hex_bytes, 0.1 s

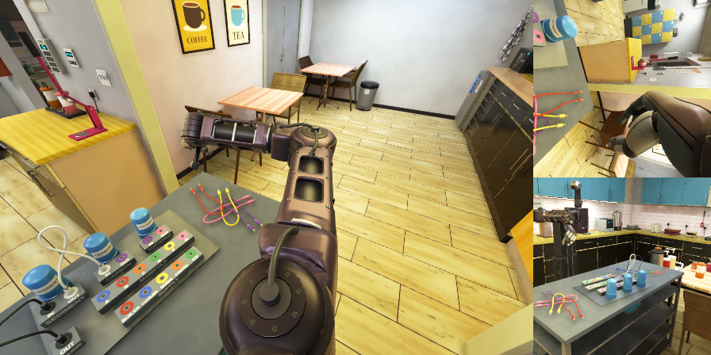R -202 347 597, 28 74 61, -91 0 42, 15, tips 12 20 104, 13 59 105, 5 36 62, -8 34 56, -18 33 50. Base. Head -78 37. Camera 686, 0 60 80, 100 0 0

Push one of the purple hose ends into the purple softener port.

84E7A688589183C8A2D03800800800800800800800800800800800800800800800800800800800800
